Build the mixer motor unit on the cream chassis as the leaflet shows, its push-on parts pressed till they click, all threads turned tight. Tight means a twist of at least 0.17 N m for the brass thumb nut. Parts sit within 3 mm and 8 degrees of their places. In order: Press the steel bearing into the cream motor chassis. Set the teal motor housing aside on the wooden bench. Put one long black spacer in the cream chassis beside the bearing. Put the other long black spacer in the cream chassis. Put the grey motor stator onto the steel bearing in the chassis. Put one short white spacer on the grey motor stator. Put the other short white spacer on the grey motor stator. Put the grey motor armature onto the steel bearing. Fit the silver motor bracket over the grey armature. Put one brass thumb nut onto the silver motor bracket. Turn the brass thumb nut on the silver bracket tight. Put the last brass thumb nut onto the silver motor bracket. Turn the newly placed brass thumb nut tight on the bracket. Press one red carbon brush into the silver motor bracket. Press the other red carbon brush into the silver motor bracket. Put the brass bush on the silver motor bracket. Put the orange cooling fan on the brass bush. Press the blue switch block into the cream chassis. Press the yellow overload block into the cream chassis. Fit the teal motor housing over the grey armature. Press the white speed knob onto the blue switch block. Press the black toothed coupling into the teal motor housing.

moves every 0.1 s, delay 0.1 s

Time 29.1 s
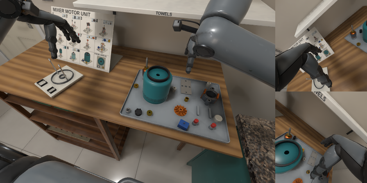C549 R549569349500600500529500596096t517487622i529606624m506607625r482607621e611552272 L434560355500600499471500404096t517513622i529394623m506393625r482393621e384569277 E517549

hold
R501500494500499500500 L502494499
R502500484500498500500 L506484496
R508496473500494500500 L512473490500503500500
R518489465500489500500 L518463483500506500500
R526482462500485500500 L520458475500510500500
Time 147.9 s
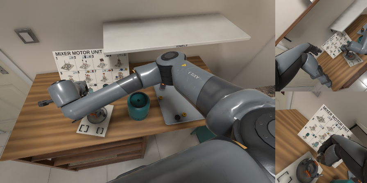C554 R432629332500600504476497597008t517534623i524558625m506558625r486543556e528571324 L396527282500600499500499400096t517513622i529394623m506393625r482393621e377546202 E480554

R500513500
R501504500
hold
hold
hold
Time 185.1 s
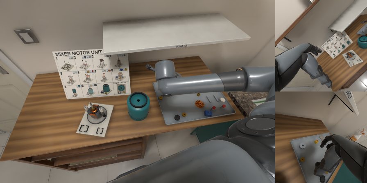C554 R546633357499600500577501564036t517511613i527582614m506544575r487540567e606560304 L395527282500600500500500400096t517513622i529394623m506393625r482393621e377546202 E480554

R550518513500518499500
R550520514500518500500
R549521516500517500500e503499496
R547522517500516500500e500501500
R544524521500516499500
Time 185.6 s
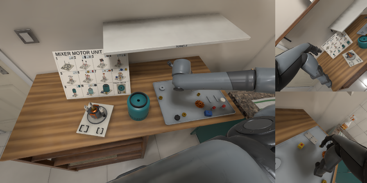C554 R573644365499600499594501535036t517510613i527582614m506544575r487540567e610558299 L395527282500600500500500400096t517513622i529394623m506393625r482393621e377546202 E480554

R540526526500515499500
R533526531501512499500
R524526535501508500500
R514523532501505500500
R506516525
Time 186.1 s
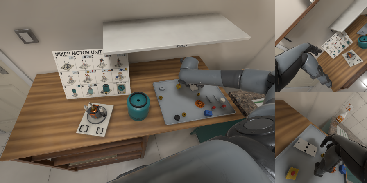C554 R592658379499600499599501511036t517510613i527582614m506544575r487540567e604567304 L395526282500600500500500400096t517513622i529394623m506393625r482393621e377546202 E480554

R501508515500501499500
R499503506
hold
R499500499
hold
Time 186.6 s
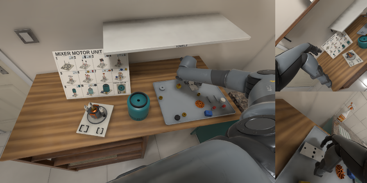C554 R594662386500600499600500508036t517510613i527582614m506544575r487540567e598573308 L396527282500600500500500400096t517513622i529394623m506393625r482393621e377546202 E480554

hold
hold
R504505506501499500500
R507511510
R506515509
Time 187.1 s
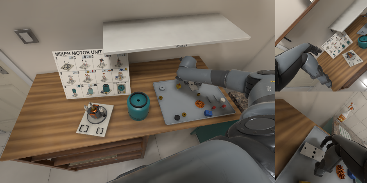C554 R594663387500600500600500509036t517510613i527582614m506544575r487540567e598574308 L395527282500600500500500400096t517513622i529394623m506393625r482393621e377546202 E480554

R503514507
R502509504
hold
hold
hold
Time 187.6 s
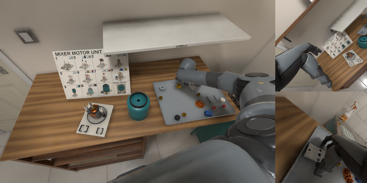C554 R596669390499600500600501509036t517510613i527582614m506544575r487540567e593578310 L395527282500600499500499400096t517513622i529394623m506393625r482393621e377546202 E480554

R500500499
R500502499
R500505500
R500506500
R500505499
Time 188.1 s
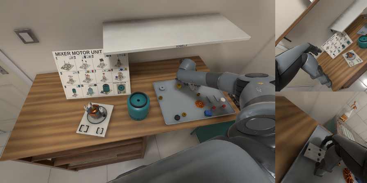C554 R596670390500600500600500509036t517510613i527582614m506544575r487540567e593578310 L395526282500600500500500400096t517513622i529394623m506393625r482393621e377546202 E480554

R500505499500501499500
R500500500500500500500
hold
hold
R500500500
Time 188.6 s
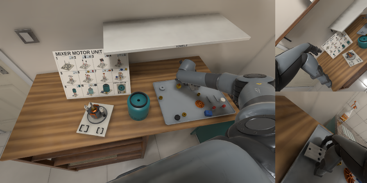C554 R597670390500600500600500509036t517510613i527582614m506544575r487540567e593579310 L396527282500600500500500400096t517513622i529394623m506393625r482393621e377546203 E480554

hold
hold
R500502500499501499500
R500504500t500503496i500497496
Rt501506495i500495495
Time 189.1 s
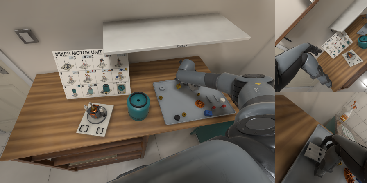C554 R596671390500600500600500508036t517510613i527582614m506544575r487540567e592579310 L395526282500600500500500400096t517513622i529394623m506393625r482393621e377546203 E480554

hold
Rt500505498i500501501
Rt500501500i500499500
Rt500503500i500496499m500500499r500500498
Rm500500497r500500497
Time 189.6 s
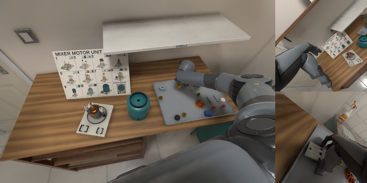C554 R596671390500600499600500508029t517515608i527579611m506544575r487540567e592580310 L395527282500600500500500400096t517513622i529394623m506393625r482393621e377546202 E480554

R500501500t500504499i499495498
Rm500500497r500500498
Rt501504499i500495499
Rr500500499
R500500500
R500492500
R499482498
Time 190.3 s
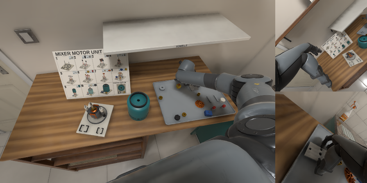C554 R596671390500600499600500508028t517516608i527577609m506544571r487540563e592580310 L395527282500600500500500400096t517513622i529394623m506393625r482393621e377546202 E480554

R494473489500499500500t500506499m500500499r500501499
R486470478500497500500t500507499i499494498m500500498r500501498
R476472470500494500500
R467476468500493500500t501508498i500492497m500500498r500500498
R461480467499492500500e513483492
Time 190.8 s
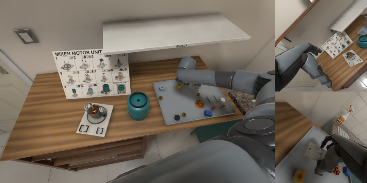C554 R589657380501600500599499514028t517516608i527577609m506544569r487541561e602571305 L395526282500600499500499400096t517513622i529394623m506393625r482393621e377546202 E480554

R458483469499492500500t501509498i499491497m500500498e508485496
R457484471499492501500e505492497
R456484472499491501500t501511498i499489497m500500498r500501498e502496499
R455483475500490500500
R453481480500489500500
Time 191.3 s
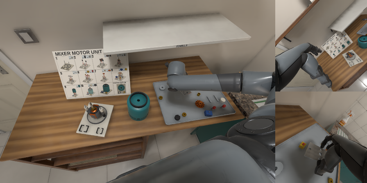C554 R566648364500600500595500530028t517516608i527577609m506544566r487542559e607565302 L395526282500600499500499400096t517513622i529394623m506393625r482393621e377546202 E480554

R452481484499489500500t502513497i499488496m500501498r500500499
R450480489499488500500
R450480494499487500500i499487495r500501498
R450480498500487500500e479507518
R451479502500486500500e476505520
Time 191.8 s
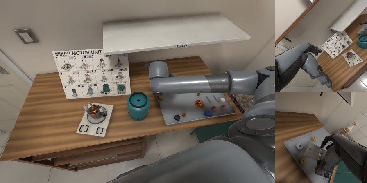C554 R540637358501600500586499550028t517516608i527577610m506545564r486543557e600569308 L396526282500600499500499400096t517513622i529394623m506393625r482393621e377546202 E480554

R451479505500486501500e473505520
R450480505500486501500e471505519
R450481504500486500500e469503519
R449482500500487500500e467500519
R449484496500487501500e466490520
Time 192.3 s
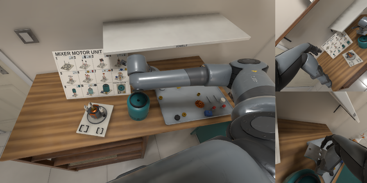C554 R514627359501600500571499571028t517516608i527577610m506545564r486543556e585571318 L395526282500600499500499400096t517513622i529394623m506393625r482393621e377546202 E480554

R448486492500488501500e465480521
R449489488500489501500e462475520
R450491485500489500500e460476517
R450493482500489500500e459480513
R451495478500491501500e459483509
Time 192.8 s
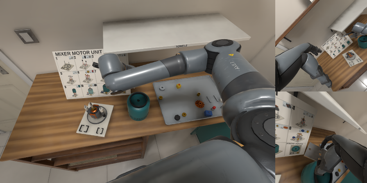C554 R486621353501600500554499584028t517516608i527577610m506545564r486543556e565562329 L396527282500600499500499400096t517513622i529394623m506393625r482393621e377546202 E480554

R452496475500491501500e458489505
R454498474500492500500e457489502
R454501473500492500500e455489499
R454503473500492501500e455497495
R455506474500492501500e459503492
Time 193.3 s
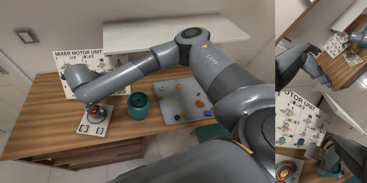C554 R460620339501600501539499592028t517516608i527577610m506545564r486543556e541555331 L396526282500600499500499400096t517513622i529394623m506393625r482393621e377546202 E480554

R458512477500493501500
R464518481500494500500
R477519488500495500500
R490517496
R498510500
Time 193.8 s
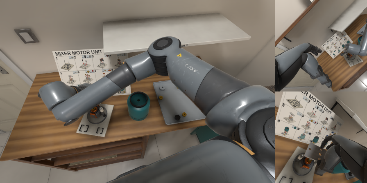C554 R443628329501600501529499596028t517516608i527577610m506545564r486543556e522559325 L396526282500600499500499400096t517513622i529394623m506393625r482393621e377545202 E480554

hold
R501500500500500501500
hold
hold
hold
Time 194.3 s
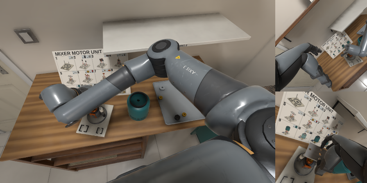C554 R442629329500600501529499596028t517516608i527577610m506545564r486543556e521561325 L395526282500600499500499400096t517513622i529394623m506393625r482393621e377545202 E480554

hold
hold
R501500500
R500502500500501500500
R499504499500503500500
R499505499
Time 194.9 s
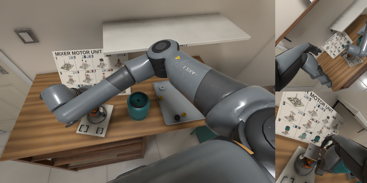C554 R442630329500600501530499595028t517516608i527577610m506545564r486543556e521561325 L395526282500600499500500400096t517513622i529394623m506393625r482393621e377545202 E480554

R499505499500501500500
R500506499
R501506499
R501505500
R500505500
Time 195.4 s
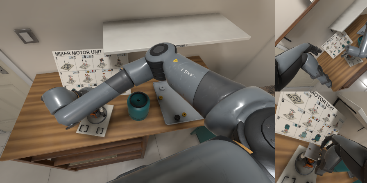C554 R442633329500600501532499595028t517516608i527577610m506545564r486543556e520563324 L395526282500600500500500400096t517513622i529394623m506393625r482393621e377545202 E480554

R500505500
R500505500
R500505500e498499499
R500506500
R500505500
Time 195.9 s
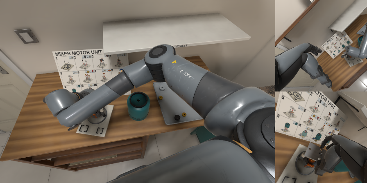C554 R442637329500600501532499595028t517516608i527577610m506545564r486543556e520564323 L396527282500600500500500400096t517513622i529394623m506393625r482393621e377546202 E480554

R501505499
R500505500
R500506500
R500505500
R500505500
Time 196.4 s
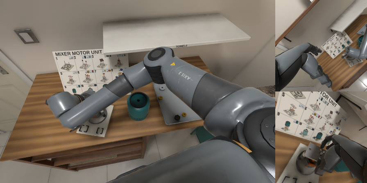C554 R442640329500600501532499595028t517516608i527577610m506545564r486543556e519566323 L395527282500600499500499400096t517513622i529394623m506393625r482393621e377546202 E480554

R501506500
R501506499
R500505499
R500505500
R500505500
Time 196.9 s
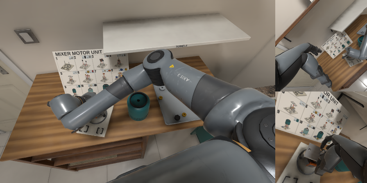C554 R442643329500600500532500595028t517516608i527577610m506545564r486543556e519567322 L395527282500600500500500400096t517513622i529394623m506393625r482393621e377546202 E480554

R500505500
R501506500
R501499500
hold
R500500501
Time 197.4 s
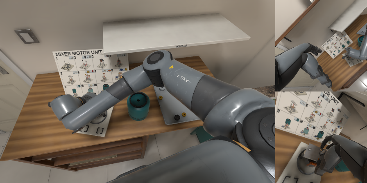C554 R442644329500600501532499595028t517516608i527577609m506545564r486543556e519568322 L396527282500600500500500400096t517513622i529394623m506393625r482393621e377546203 E480554

R500500500t503513497m500500499
hold
hold
hold
R500501501
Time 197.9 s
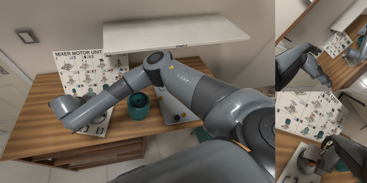C554 R442644329500600501532499595028t518516609i527577609m506545563r486543556e519568322 L395527282500600500500500400096t517513622i529394623m506393625r482393621e377546203 E480554

hold
R500502501
hold
R499502500
hold
R499502499
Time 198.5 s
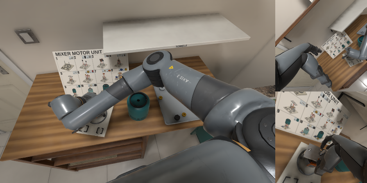C554 R441644329500600501532499595028t517516608i527577609m506545563r486543556e518568322 L395527282500600500500500400096t517513622i529394623m506393625r482393621e376546203 E480554

hold
R500501498
hold
R501502499
hold
R502501500
hold
